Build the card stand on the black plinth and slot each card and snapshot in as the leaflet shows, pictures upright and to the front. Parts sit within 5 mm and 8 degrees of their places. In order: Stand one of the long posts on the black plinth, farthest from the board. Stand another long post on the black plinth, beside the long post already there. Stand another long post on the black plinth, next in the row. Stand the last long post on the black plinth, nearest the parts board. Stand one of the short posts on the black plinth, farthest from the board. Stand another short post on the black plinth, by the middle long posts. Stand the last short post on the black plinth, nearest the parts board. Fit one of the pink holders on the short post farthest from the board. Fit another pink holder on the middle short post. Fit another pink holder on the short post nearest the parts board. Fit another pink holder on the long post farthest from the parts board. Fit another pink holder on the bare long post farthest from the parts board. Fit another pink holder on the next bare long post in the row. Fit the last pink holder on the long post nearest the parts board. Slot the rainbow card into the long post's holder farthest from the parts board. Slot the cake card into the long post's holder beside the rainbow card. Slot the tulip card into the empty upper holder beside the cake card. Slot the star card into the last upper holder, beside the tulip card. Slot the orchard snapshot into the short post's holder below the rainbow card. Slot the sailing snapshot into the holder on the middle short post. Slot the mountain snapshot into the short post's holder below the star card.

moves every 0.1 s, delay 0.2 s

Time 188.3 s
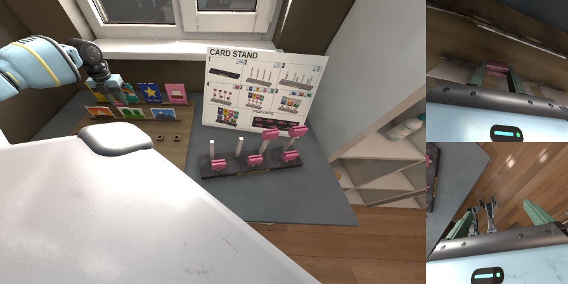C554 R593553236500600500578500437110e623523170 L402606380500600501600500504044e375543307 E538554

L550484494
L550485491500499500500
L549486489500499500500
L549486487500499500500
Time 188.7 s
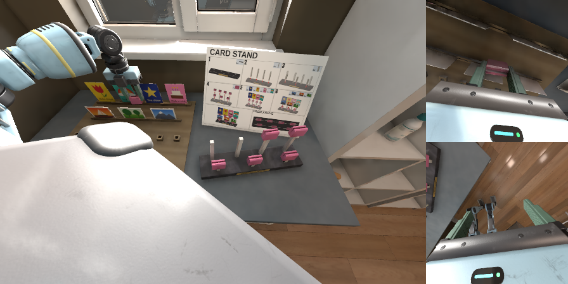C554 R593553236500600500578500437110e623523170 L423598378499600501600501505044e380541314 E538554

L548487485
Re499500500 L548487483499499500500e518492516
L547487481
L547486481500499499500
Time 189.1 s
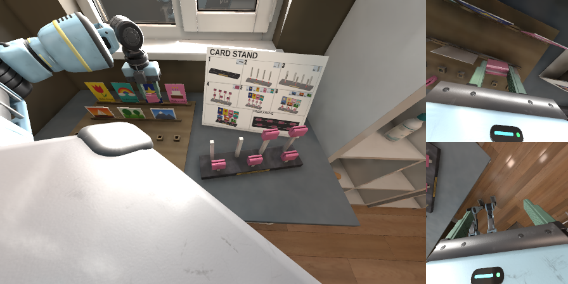C554 R593553236500600500578500437110e623523170 L444592373499600501600501507044e387540320 E538554

L547489478
L546489477500499500500
L545489476
L545488475500499500500
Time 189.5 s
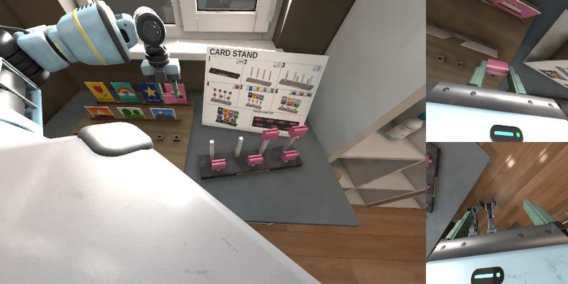C554 R593552236500600500578500437110e623523170 L467586362500600501600500508044e399535330 E538554

L544489474e532489515
L544489473499499499500e532487513
L543490472e536487512
L542491470500499500500e537490511
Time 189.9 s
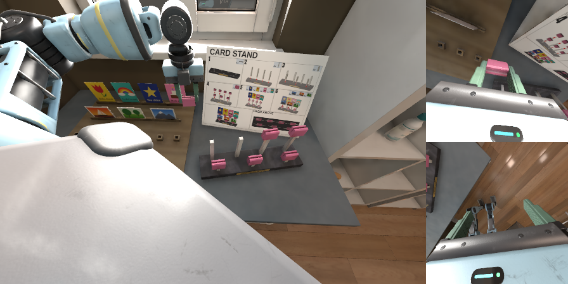C554 R593553236500600500578500437110e623523170 L484582352499600501600501510044e409532335 E538554

L541490469e537490509
L541491467500499500500e540489507
L540492466e541489505
Re501503501 L537494465500499499500e540489502
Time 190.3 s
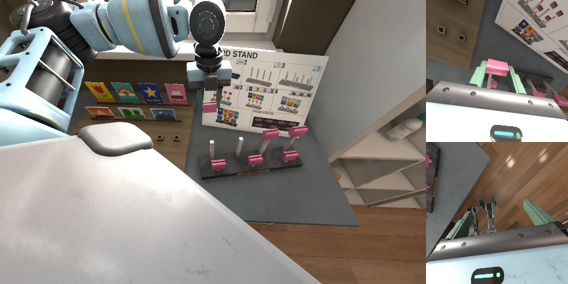C554 R593553236500600500578500437110e623523170 L503578339499600500599501511044e426527339 E538554

L534496466
L529498468
L520501476499499500500
L511504485
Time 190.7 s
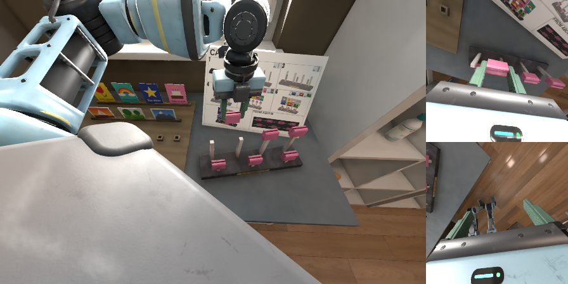C554 R593553236500600500578500437110e623524171 L521575322500600501599500513044e447522340 E538554

L505504493
hold
hold
L500500500
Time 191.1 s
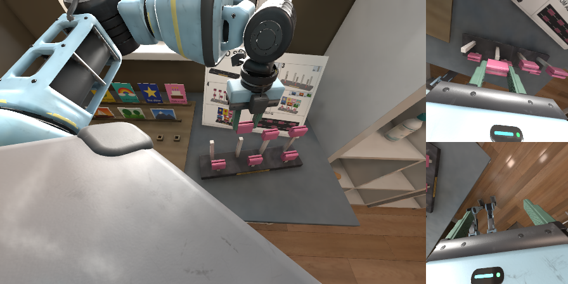C554 R593553236500600500578500437110e623524171 L525576316500600500599500514044e451522340 E538554

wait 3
L500506501500501500500
L500513502500501499500
L500517501500501499500
L499517500
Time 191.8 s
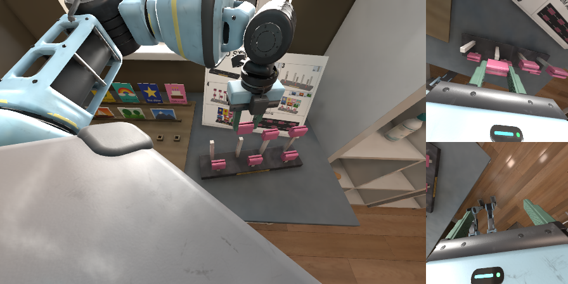C554 R593553236500600500578500437110e623524171 L525577316500600500599500513044e451523340 E538554

L500513500e501502500
L500509500
L500506500
L500506500
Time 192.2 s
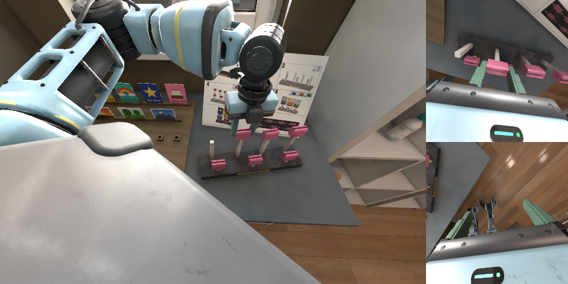C554 R593552236500600500578500437110e623523171 L525584316501600500599500512044e451525341 E538554

L500506500
L500506500
L500505500
L500504500
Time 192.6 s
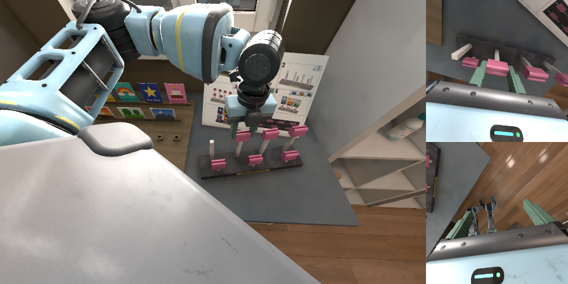C554 R593552236500600500578500437110e623523171 L525586316501600500599499512044e451526341 E538554

hold
L500502500
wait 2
L500502500500500500517
hold
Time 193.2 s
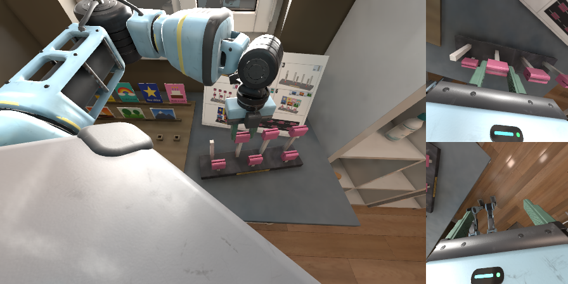C554 R593552236500600500578500437110e623523171 L525588316501600500599499512044e451527341 E538554

hold
hold
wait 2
L500492500
L499483500
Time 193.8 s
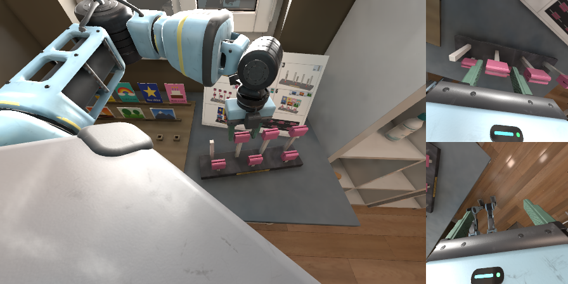C554 R593552236500600500578500437110e623523171 L525588316501600500599499512061e451527341 E538554

L494478500500501500500
L487479501499503500500
L473481502499506500500
L459485503498508500500
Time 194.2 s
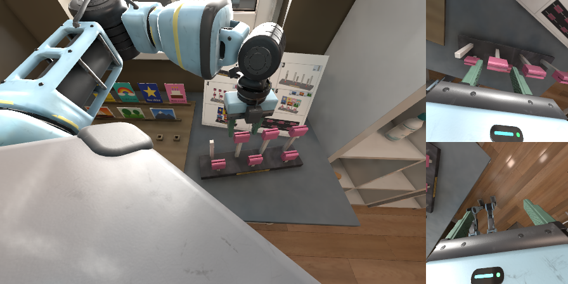C554 R593552236500600500578500437110e623523171 L523581316501600500599499511061e448524341 E538554

L450489503497509500500e448500496
L447494504497509501500
L446498504498509501500
L445501504498509501496
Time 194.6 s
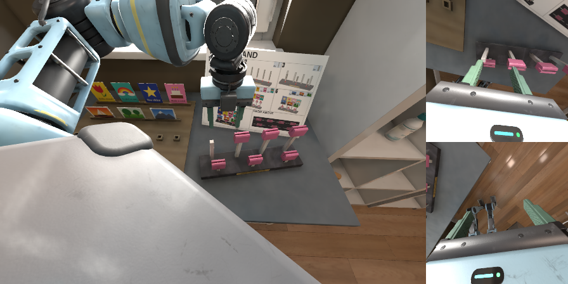C554 R593552236500600501578500437110e623523171 L505575318501600496600499499061e427525339 E538554

L445503504497510501500
L445504504497510501495
L445506503498509501500
L445508503498509501497
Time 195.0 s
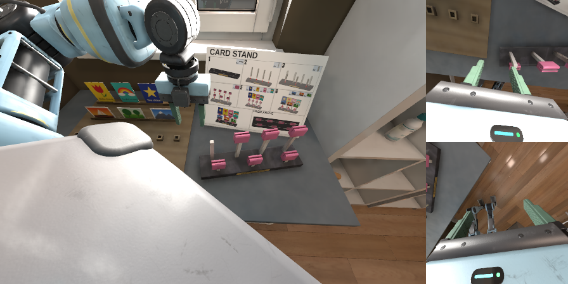C554 R593553236500600501578500437110e623524171 L482576320500600493599499485054e402532331 E538554

L446509504498509501500
L446510504498509501497
L446511504498509501500
L447512504497509502496e468517455
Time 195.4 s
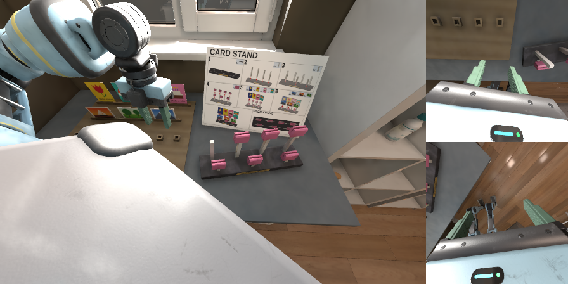C554 R593553236500600501578500437110e623524171 L461578322498600491596499473050e386537319 E538554

L447513504498509502500e474516456
L448514504498509501497e475508454
L448515504498509501500e478497454
Re500499499 L447517504498509502500e483486456
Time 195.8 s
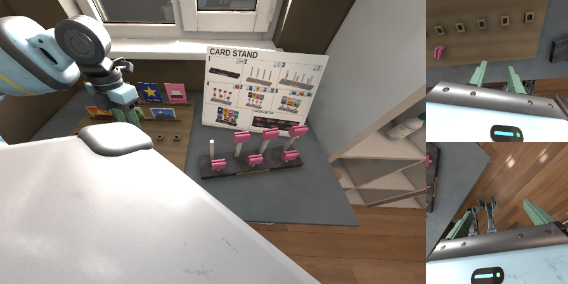C554 R593552236500600501578500437110e623523171 L434584324495599488591499458040e368545294 E538554

L448518504499510502500e487479459
L449518504499510502500e491485465
L450520504499509502500
L451524504499509501500
